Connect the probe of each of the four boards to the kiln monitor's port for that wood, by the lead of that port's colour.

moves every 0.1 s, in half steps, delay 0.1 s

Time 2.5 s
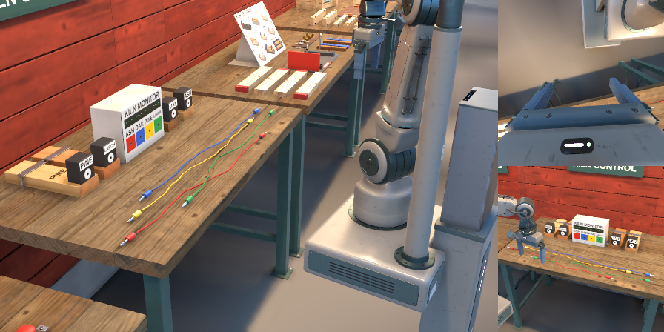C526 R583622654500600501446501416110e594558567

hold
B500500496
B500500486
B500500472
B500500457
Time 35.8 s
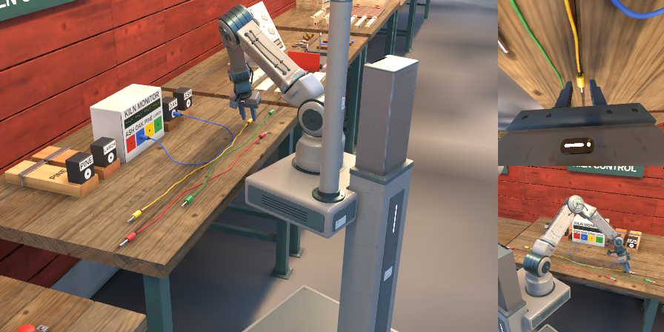C526 R499709791515591539406500535032e490598701

R500514500
hold
hold
R500504500500500500468
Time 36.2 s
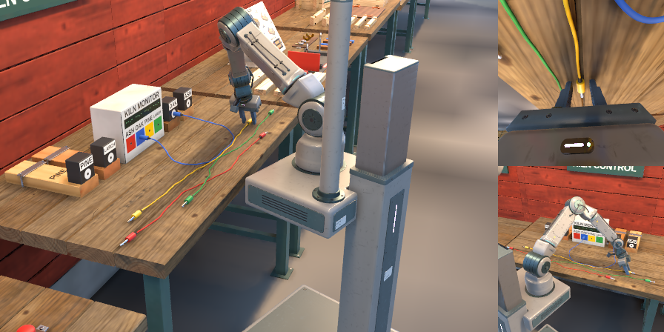C526 R499712791515591540406500534032e490600703

hold
hold
hold
hold
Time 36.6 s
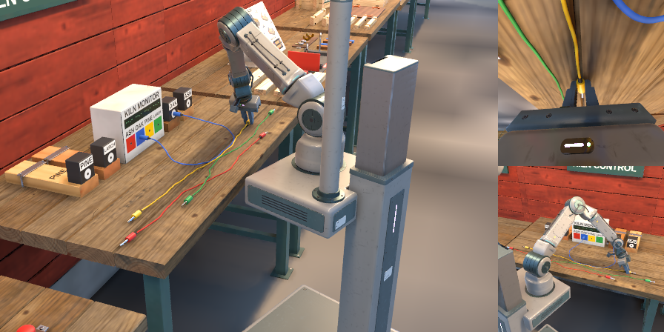C526 R499712791514590540406500534014e490600702

hold
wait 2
R503484500499494498500
R500460500499486498500
R493428498498478501500
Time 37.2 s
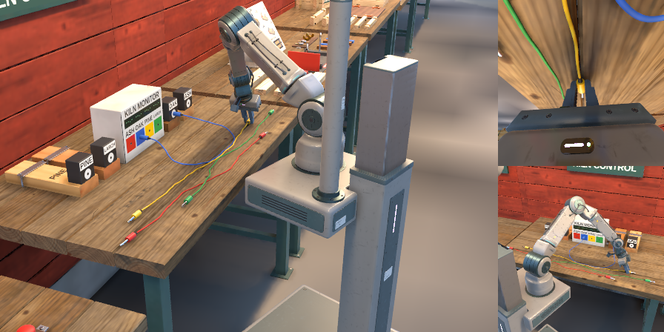C526 R499710791514591540405500531014e490599702

R482414492498470501500
R469418482500466500500
R452434473500464500500
R434450465500462500500
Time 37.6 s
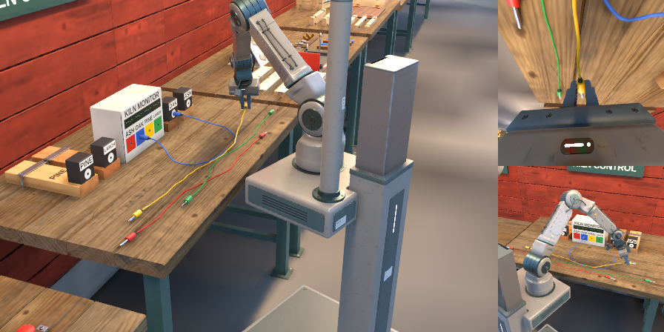C526 R495694788505591542401500511014e499587697

R429462459500462500500
R424470453500462500500
R425476449498462501500
R427482444498462501500
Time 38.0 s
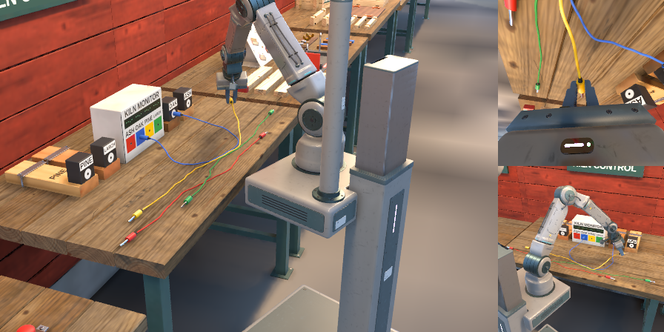C526 R480686780493590542401500483014e504579690

R430488439498462501500
R431494433500462500500
R434500428500462500500
R435504424500462500500
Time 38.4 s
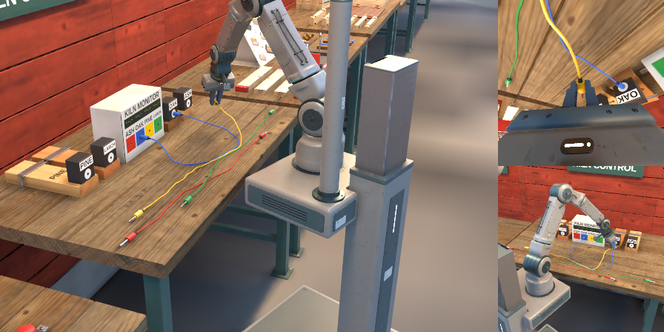C526 R465684767482591538410500457014e507575686

R437508419498462501500
R439512415498462501500
R440514414498462501500
R439516412500462500500
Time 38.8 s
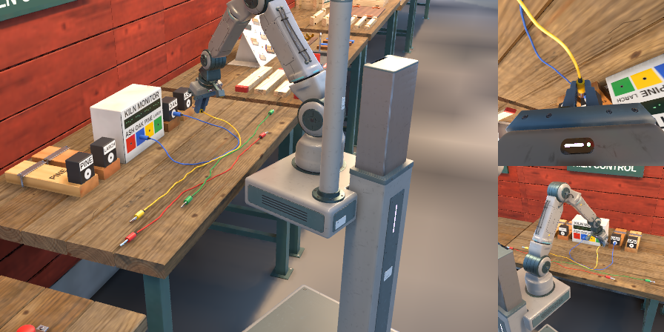C526 R452686750472591532424500435014e509573683

R440518414500462500500
R439520418499462498500
R438522429497464500500
R433532455498466501500
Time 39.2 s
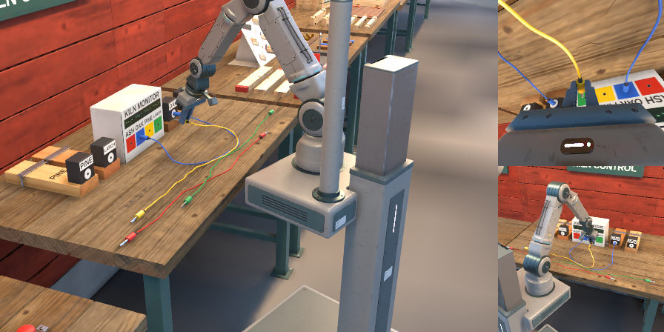C526 R439690733465591523445500417014e508573682

R433540482498470501500
R445540501498478501500
R460530509500486500500
R478514509
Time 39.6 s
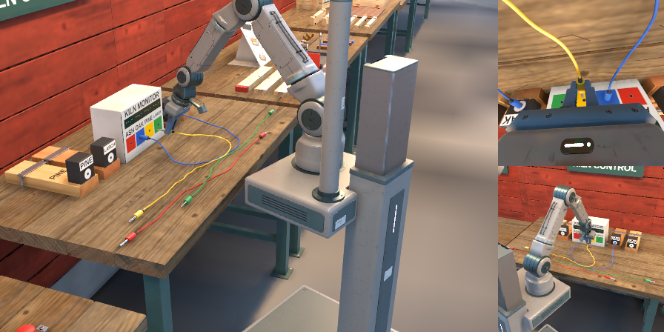C526 R427697729461591516462500408014e502579689

hold
hold
hold
hold
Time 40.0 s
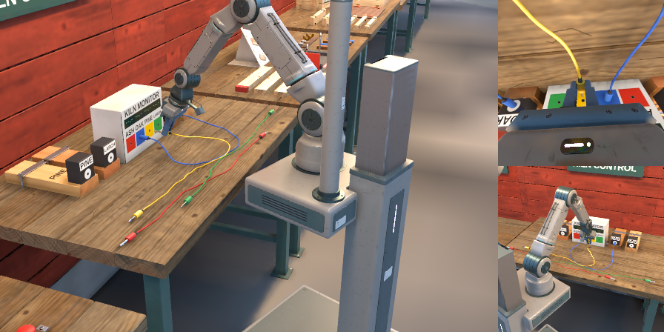C526 R425699730461591516463500407014e500582691

R494500502e493504495
R488500505e489506496
R483502507e487510498
R480500507e487510501
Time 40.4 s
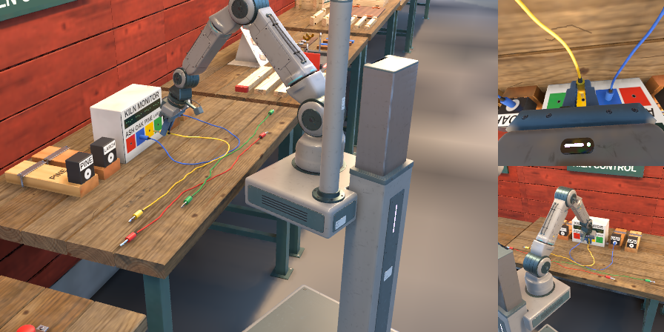C526 R423699731461591516463500407014e498583690

R480500507e487510501
R478498509e487510501
R477502510e486514502
R472500511e486514502
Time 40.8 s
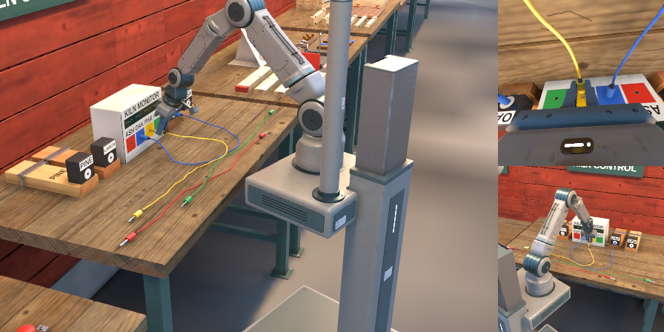C526 R419699732461591515463500407014e496585690

R472500511e483514502
R469500514e483516502
R467500513e483516502
R462498517e484518503
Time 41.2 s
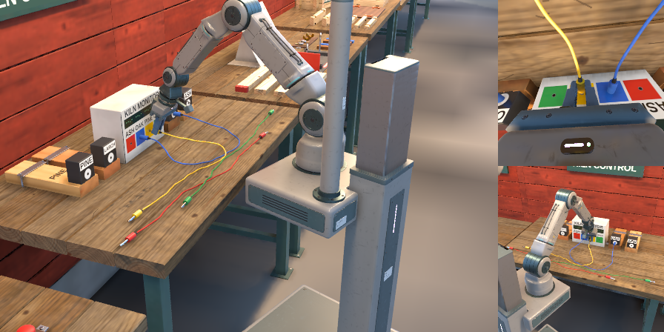C526 R416699734463592514463500407014e493587691

R469498514e490512501
Re496506501
hold
hold
hold
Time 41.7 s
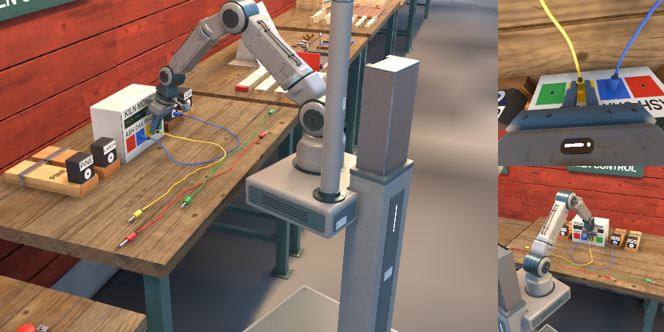C526 R413699735463592514463500407014e491589691

R491498505
R501498502
R503498500
hold
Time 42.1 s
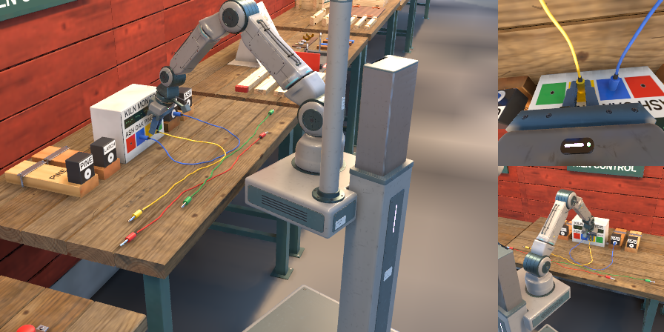C526 R413699735462591515463500407014e492588691

hold
R500498500501500502518
hold
hold
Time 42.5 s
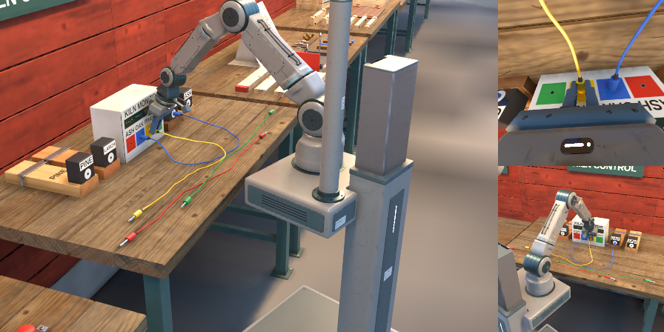C526 R413699735462591515463500407028e492588691

hold
hold
hold
R509482498498494501500
R518462490498488501500
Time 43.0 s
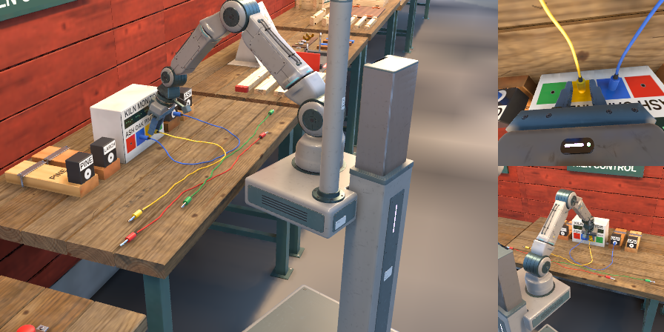C526 R414699735461591516463500407032e493588691

R524444473500480500500
R525442449500472500500
R516458422500466500500
R509482404500464500500
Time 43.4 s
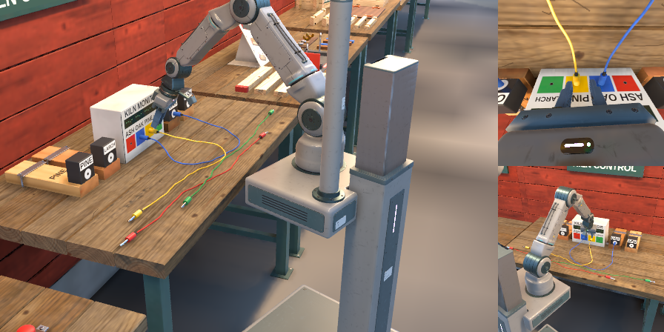C526 R418689729459591510476500403032e501581690

R501498392500462500500
R500502388500462500500
R501502390498464501500
R502502387497464500500
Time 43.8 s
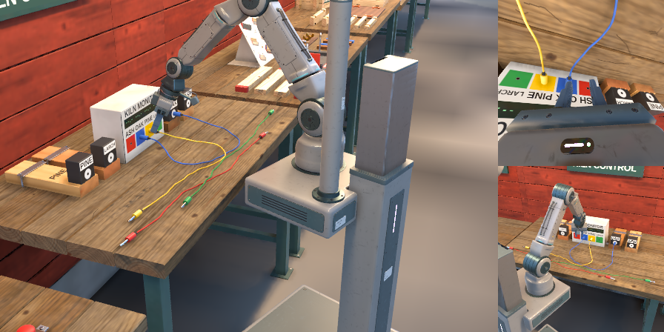C526 R419687708458591500502501400032e506576687

R500504388499464498500
R500504388500464500500
R500504388500464500500
R503502388499464498500
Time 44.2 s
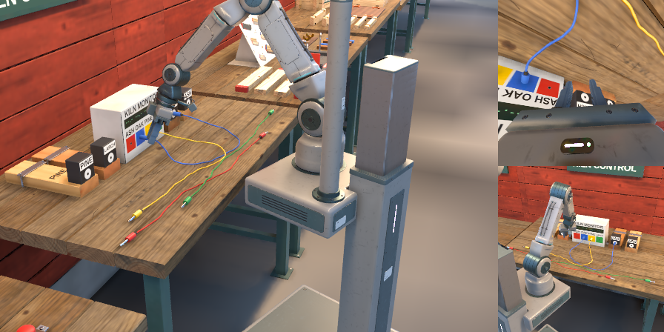C526 R418688682460591488530500405032e505575683

R503502388499464498500
R503502388498464501500
R501504390498464501500
R503504391500464500500
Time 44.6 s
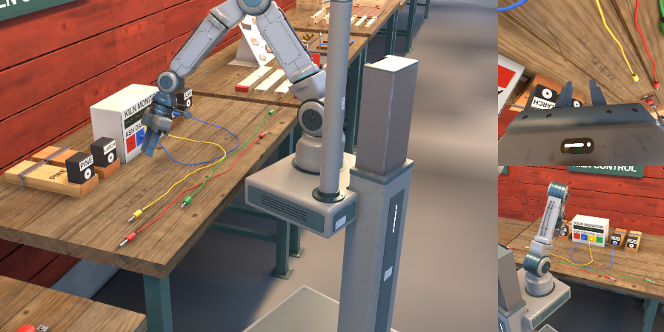C526 R419688661464591479551500414032e503575680

R501504390500464500500
R503504388498464501500
R504508393500464500500
R504514395499464498500
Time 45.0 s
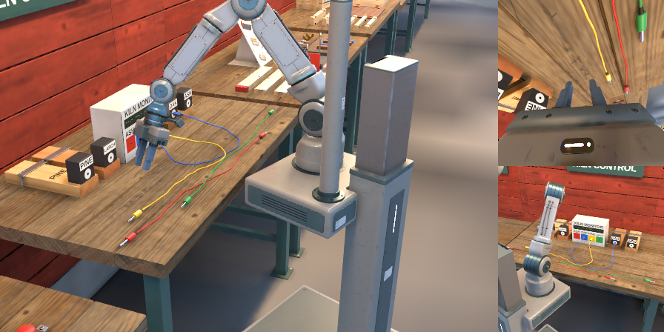C526 R419689639470591470571500430032e498577675

R505528405500464500500e456528475
R505540421498466501500e453536480
R505542439498472501500
R503536460500480500500
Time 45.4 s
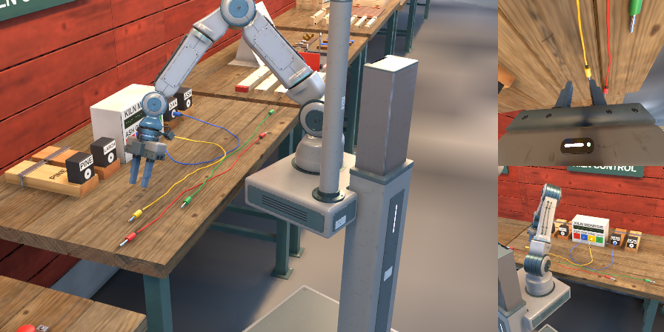C526 R420695619479591464587500450032e489582670

R503520482500490500500
R503508495
hold
hold
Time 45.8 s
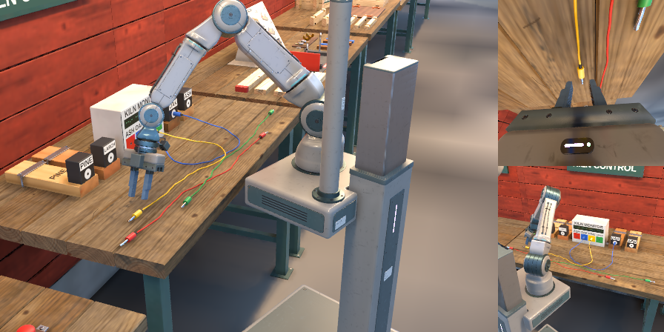C526 R420700614482591462591500458032e485587669

hold
R496514495
R494528490
R494542484500502500500
R495546486
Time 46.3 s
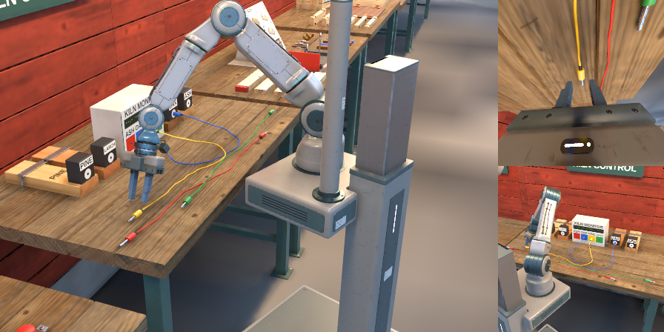C526 R419703612482591462591500458032e482590668

R498542491
R497532497
R500522500
R500514500
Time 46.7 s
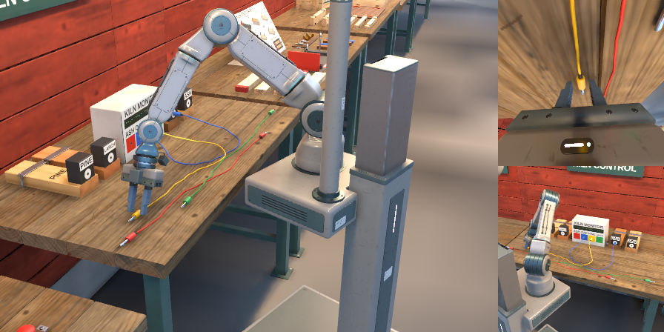C526 R418711611482591462590500457032e478594667

hold
hold
R500504500500500500468
hold
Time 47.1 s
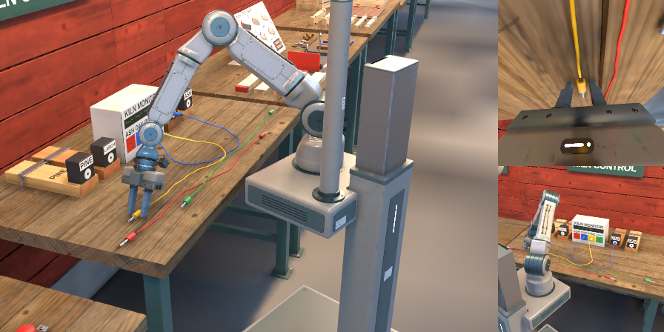C526 R418712611482591462590500457032e478594667

hold
hold
hold
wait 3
R500482500500506497500
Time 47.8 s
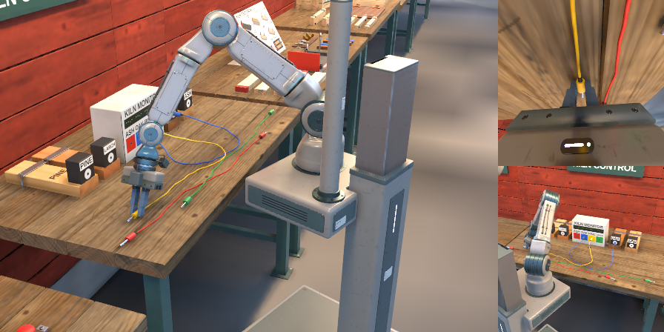C526 R418712611481590462590501457014e478594667

R500458500500514497500
R497428503500526500500
R494416508501534502500
R486428518500538500500
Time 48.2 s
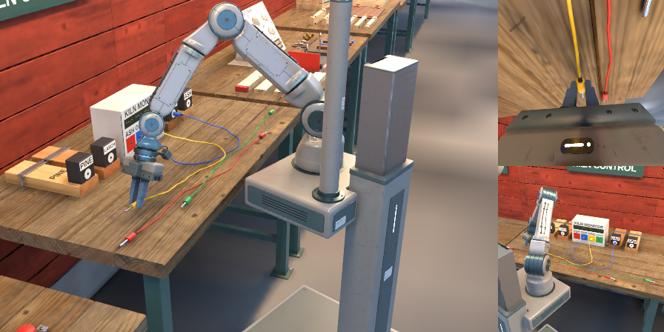C526 R418702611477591464584500446014e482588664

R483452523500538500500
R480476531500540500500
R480490531500540500500
R480496531500540500500
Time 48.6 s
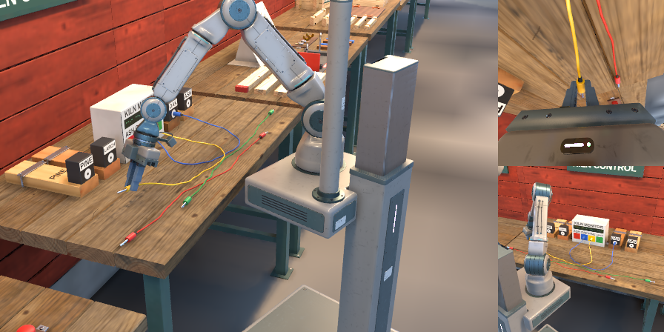C526 R415693616468591472566500425014e491579658

R478496533503540500500
R479494534503540500500
R479496534501540502500
R479496537500540500500
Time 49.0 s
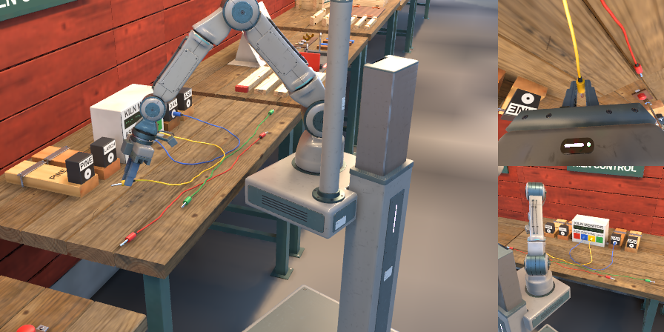C526 R410692623462591482542500409014e493578650

R479496534500540500500
R481494533500540500500
R481496533501540502500
R481496536503540500500
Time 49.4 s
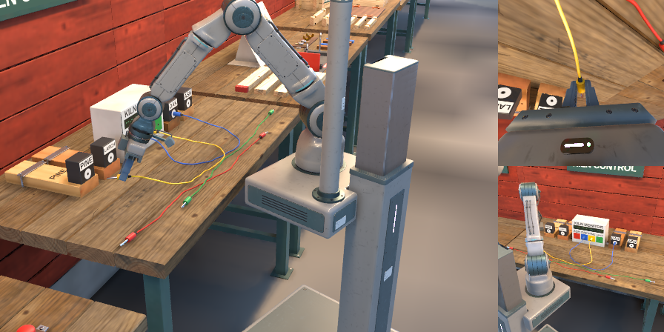C526 R406691630458591493514499401014e494578642

R482496534503540500500
R479498534500540500500
R474502534500540500500
R462518536500536500500
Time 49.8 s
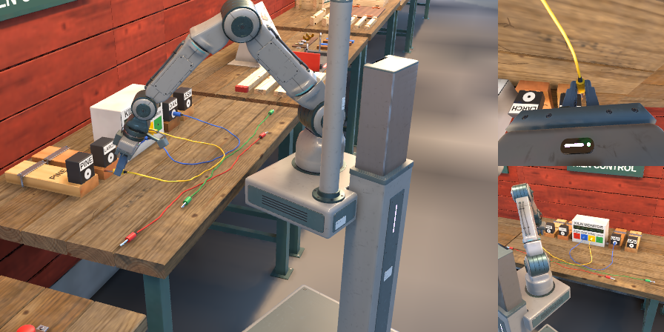C526 R402691637458591506486499401014e493580632

R450532534501532502500
R450536528501524502500
R459530520500516500500
R477516510500508500500
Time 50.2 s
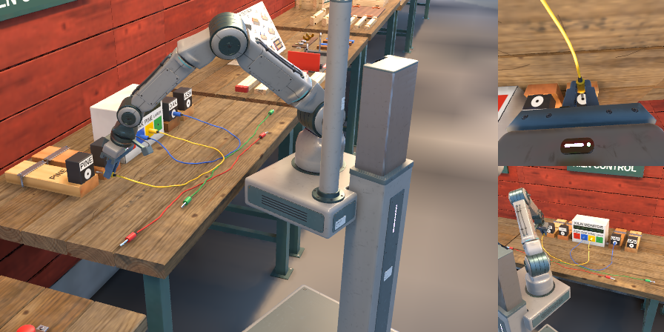C526 R393697643460591514466500406014e486589626

R493506504
hold
hold
hold
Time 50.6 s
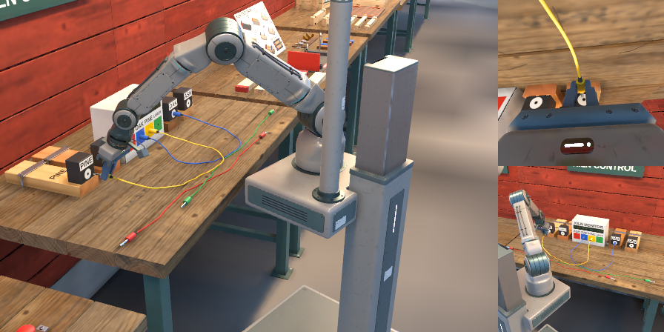C526 R391698644461591515463500407014e483592625

R493502501
R486504502
R481504503
R481502506
R480498507
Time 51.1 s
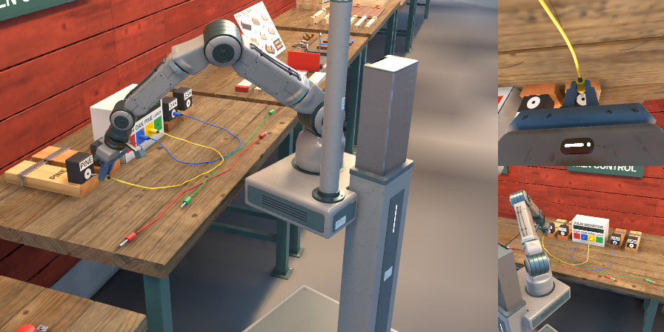C526 R388699644461591515463500407014e482594626

R478500509
R477500510
R475500511
R472500511
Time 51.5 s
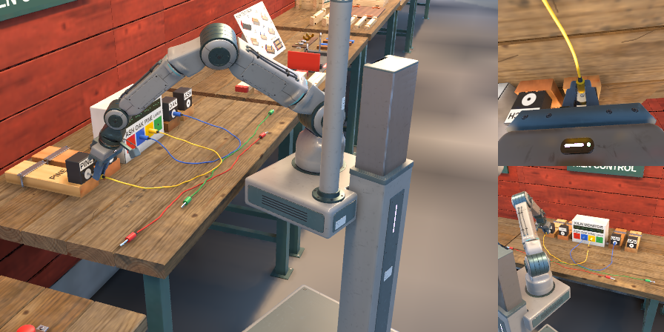C526 R384699646461591515464500407014e478597628

R468500512
R468500512
R462500515
R470500511
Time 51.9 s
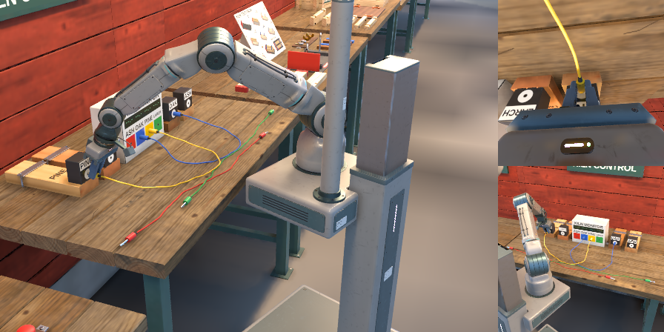C526 R380699647462591515463500407014e476600629

R478500509
hold
R478500509
hold
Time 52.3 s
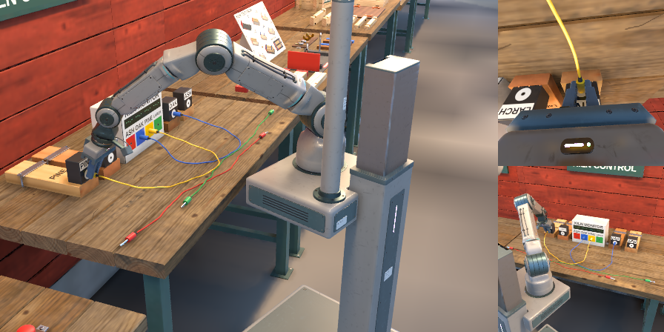C526 R379699648463592515463500407014e475600629

hold
R491500505
R501500502
R503500500
R503500500
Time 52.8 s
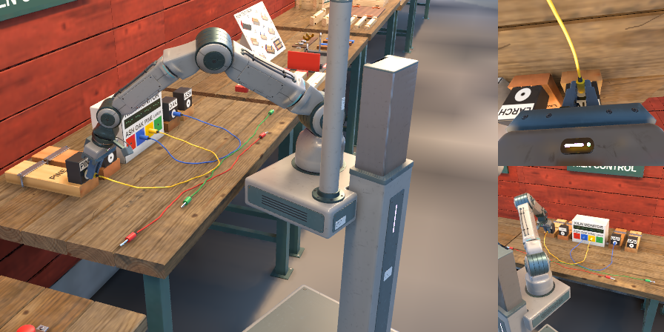C526 R379699648461591515464500407014e476599630

hold
hold
R503500503500502500518
R503500500
hold
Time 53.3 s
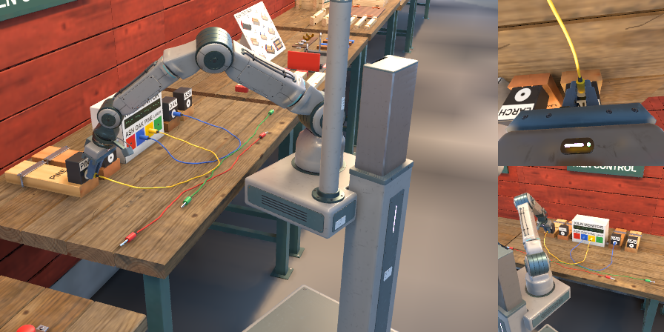C526 R379699648461591515464500407020e476599629

hold
R500498500
hold
R500498503
hold
